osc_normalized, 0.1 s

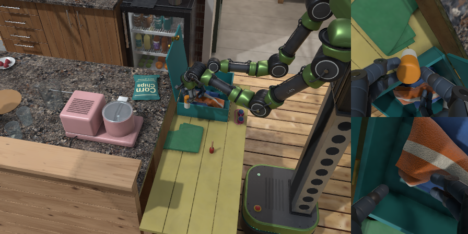R 642 -162 102, 18 0 -98, -88 -45 -16, 61, tips 0 -40 145, 12 38 146, -12 39 147. L 654 -12 214, 0 0 -100, 74 -67 0, 24, tips 0 21 145, 12 -21 146, -12 -19 146. Base. Camera 441 1347 1472, 14 -68 -72, -98 -20 -1

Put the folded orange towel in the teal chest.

[0.004, 0.002, -0.039, 0.005, 0.006, -0.020, 0.02, 0.000, 0.000, 0.000, 0.000, 0.000, 0.000, 0.000, 0.000, 0.000, 0.000, 0.000, 0.000, 0.000, 0.000, 0.000, 0.86, 0.000, 0.000, 0.000, 0.000, 0.000, 0.000, 0.000, 0.000, 0.000, 0.000, 0.000, 0.000]
